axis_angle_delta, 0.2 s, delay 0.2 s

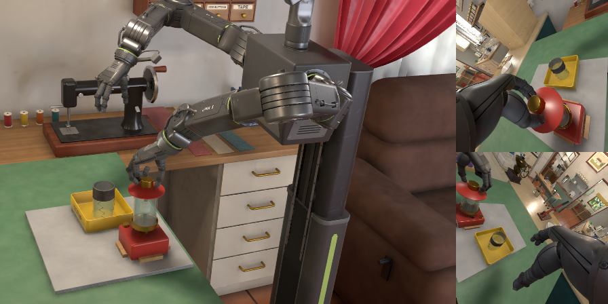R 474 -200 1149, 0 0 -100, 87 50 0, 78, tips 13 -6 105, 20 85 105, 5 84 105, -8 34 55, -18 32 50. L 466 90 1064, 0 1 -100, -81 59 1, 38, tips 12 -14 105, 20 -64 105, 6 -64 106, -9 -34 55, -18 -33 50. Base. Camera 906 1367 1793, -41 -81 -42, -91 40 11

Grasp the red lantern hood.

right position: 0.0 -0.1 0.0; rotation: 0.99 -0.17 0.01 0.1; gripper: 7.8; thumb: 0.0 0.1 0.0; middle: 0.0 0.0 0.0; ring: 0.0 0.0 0.0; little: 0.0 0.0 0.0
left position: 0.0 -0.2 0.0; rotation: 0.00 0.00 1.00 51.7; gripper: 3.8; thumb: 0.0 0.0 0.0; index: 0.0 0.0 0.0; middle: 0.0 0.0 0.0; ring: 0.0 0.0 0.0; little: 0.0 0.0 0.0
base: 0.0 0.0 0.0
